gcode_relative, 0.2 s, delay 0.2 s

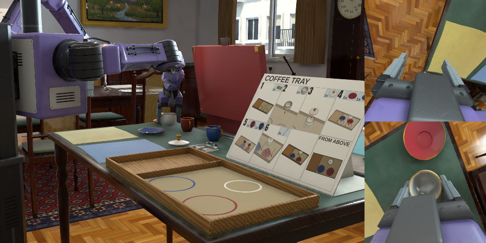R 670 -20 46, 24 33 -91, 82 -57 0, 75. L 461 280 154, 0 0 -100, -26 -97 0, 94. Base. Camera -695 -1225 342, 76 63 -17, 64 -77 0

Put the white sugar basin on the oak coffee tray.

T1 G91 G1 X-24.0 Y-33.6 Z17.4 A-0.3 B-0.4 C-1.7 S64.8
